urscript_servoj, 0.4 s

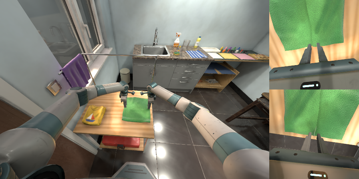R joints 54 15 -69 64 57 -86 -44, 665 -101 862, -5 0 -100, 100 -1 -5, 23. L joints 64 20 -91 66 73 -74 -42, 665 138 859, -5 0 -100, -100 0 5, 23. Torso joints 901. Base. Head 4 45. Camera 139 6 1629, 70 5 -71, 7 -100 0
servoj([0.9456, 0.2556, -1.2059, 1.1223, 0.9880, -1.4930, -0.7766]) # right
rq_move(209) # right
servoj([1.1215, 0.3491, -1.5838, 1.1482, 1.2769, -1.2875, -0.7293]) # left
rq_move(210) # left
set_torso([0.901])
set_base([0.000, 0.000, 0.0000])
set_head([0.0710, 0.7855])

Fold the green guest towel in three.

servoj([0.9190, 0.3251, -1.2173, 1.3258, 0.9295, -1.5089, -0.6568]) # right
rq_move(223) # right
servoj([1.1247, 0.4292, -1.5946, 1.3532, 1.1910, -1.2691, -0.5877]) # left
rq_move(220) # left
set_head([0.0710, 0.7868])
